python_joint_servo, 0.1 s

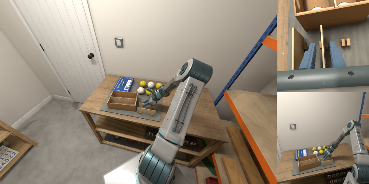R joints 63 46 25 111 -140 -36 -128, 502 -212 76, 41 49 -77, 76 -65 0, 26. Torso joints 519. Base. Head -28 42. Camera -2 111 757, 66 -34 -67, -47 -89 0
arm.servo_j([1.092, 0.796, 0.444, 1.938, -2.448, -0.622, -2.229])
arm.gripper.move(0.026)
torso.move(0.519)
base.move(0.000, 0.000, 0.000)
head.move(-0.484, 0.737)

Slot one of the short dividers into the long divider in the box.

arm.gripper.move(0.000)
